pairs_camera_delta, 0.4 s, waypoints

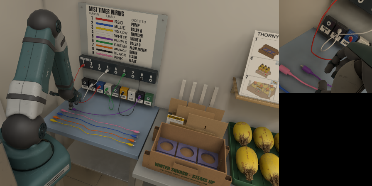R -375 77 1178, -27 73 62, 30 -55 78, 9, tips 18 29 106, 18 64 108, 6 43 74. Camera 779, 9 -85 -52

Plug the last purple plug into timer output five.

position x=-32 y=+10 z=+25 rotation rx=+1.9 ry=+2.2 rz=+16.3 grip=+1 thumb thumb_x=+0 thumb_y=+0 thumb_z=+0 index index_x=+0 index_y=+0 index_z=+0 middle middle_x=+0 middle_y=+0 middle_z=+0
